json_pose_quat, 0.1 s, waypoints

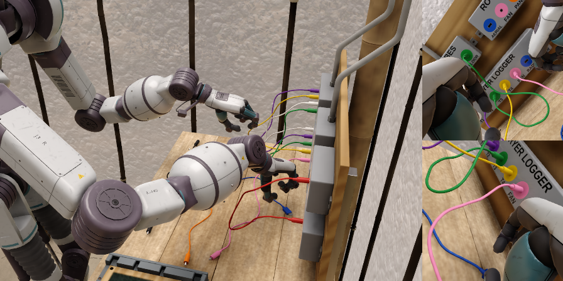R 772 -18 49, 17 -6 -98, 82 56 11, 15, tips 24 34 134, 26 83 135, 9 55 92. L 668 181 170, 49 15 -86, -84 33 -42, 14, tips 24 -34 133, 26 -83 135, 9 -54 93. Base. Camera 571 -1038 872, -1 85 -52, 100 2 0
{"right": {"position": [0.772, -0.018, 0.049], "rotation": [0.092, 0.467, 0.879, 0.013], "gripper": 0.015, "thumb": [0.024, 0.034, 0.134], "index": [0.026, 0.083, 0.135], "middle": [0.009, 0.055, 0.092]}, "left": {"position": [0.668, 0.181, 0.170], "rotation": [0.251, -0.572, 0.776, -0.087], "gripper": 0.014, "thumb": [0.024, -0.034, 0.133], "index": [0.026, -0.083, 0.135], "middle": [0.009, -0.054, 0.093]}, "base": [0.000, 0.000, 0.000]}

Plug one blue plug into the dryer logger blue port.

{"right": {"position": [0.767, -0.040, 0.062], "rotation": [0.174, 0.510, 0.842, 0.027], "thumb": [0.024, 0.033, 0.133], "index": [0.026, 0.083, 0.136], "middle": [0.009, 0.055, 0.093]}, "left": {"position": [0.667, 0.181, 0.170], "gripper": 0.015, "index": [0.026, -0.083, 0.136], "middle": [0.009, -0.055, 0.092]}, "base": [0.001, 0.000, -0.001]}
